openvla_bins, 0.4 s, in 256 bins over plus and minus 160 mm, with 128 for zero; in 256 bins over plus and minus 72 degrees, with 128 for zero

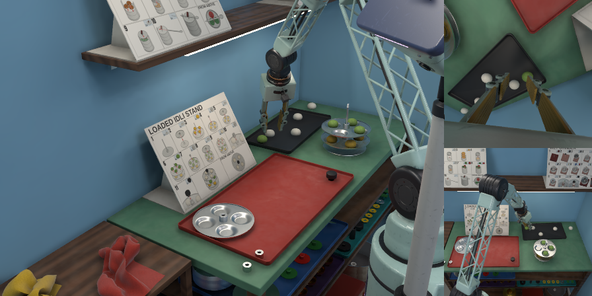R 204 -93 2045, -2 69 72, -98 12 -14, 52. Camera 1715, -2 -90 -43

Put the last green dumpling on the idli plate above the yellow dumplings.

103 134 145 130 118 124 76
